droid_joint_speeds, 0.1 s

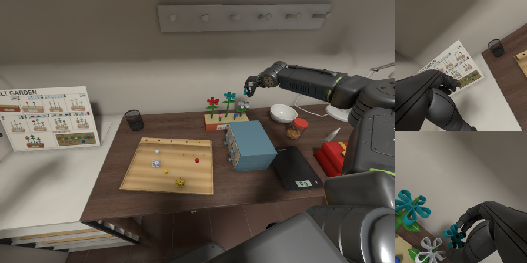R joints 109 66 -121 76 71 -34 39, 638 -497 221, 23 -6 -97, 94 -24 23, 35, tips 13 15 104, 20 62 105, 5 63 105, -8 34 51, -18 34 46. L joints 155 78 -133 120 88 -74 40, 459 335 353, 0 0 -100, -100 0 0, 81, tips 13 10 103, 18 -89 104, 3 -90 105, -11 -90 102, -24 -88 86. Torso joints 676. Base. Head -21 46. Camera 128 -29 597, 65 -25 -72, -35 -93 0

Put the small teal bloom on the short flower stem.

[-0.10, -0.03, -0.07, -0.03, -0.10, 0.14, 0.15, 0.76, 0.000, 0.000, 0.000, 0.000, 0.000, 0.000, 0.000, 0.000, 0.000, 0.000, 0.000, 0.000, 0.000, 0.000, 0.000, 0.00, 0.00, 0.00, 0.01, 0.00, 0.00, 0.01, 0.00, 0.000, 0.000, 0.000, 0.000, 0.000, 0.000, 0.000, 0.000, 0.000, 0.000, 0.000, 0.000, 0.000, 0.000, 0.000, 0.000, 0.000, 0.000, 0.00, 0.00, 0.00]
